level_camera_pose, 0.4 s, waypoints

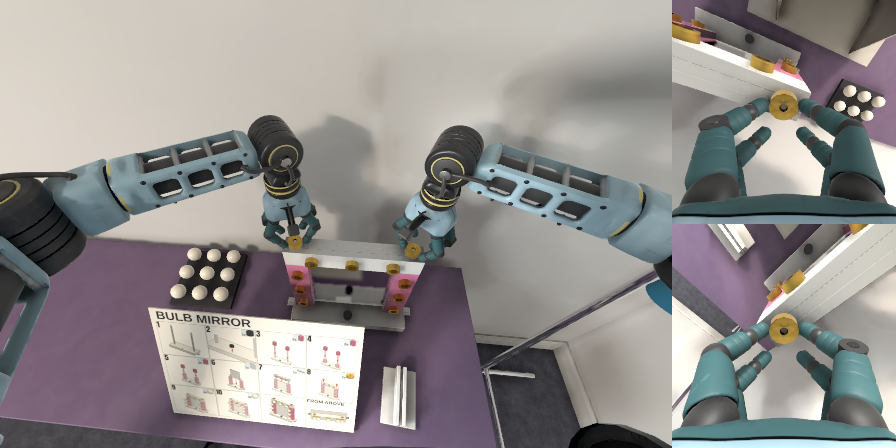R 168 484 327, 0 100 1, -71 0 70, 29, tips 18 -23 131, 19 22 131, -19 22 131, -19 -23 131. L -89 485 353, 0 100 0, -97 0 -26, 29, tips 18 22 131, 19 -23 131, -19 -23 131, -19 23 131. Base. Head -2 52. Camera 1546, 0 79 61, 100 0 0
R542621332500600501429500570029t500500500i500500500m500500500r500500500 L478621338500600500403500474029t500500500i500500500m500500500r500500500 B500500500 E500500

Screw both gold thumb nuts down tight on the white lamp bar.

R543621329500600500482500598008t500514495i500477491m500478491r500522492 L481621338500600500406500535007t500485495i500524491m500523491r500477491
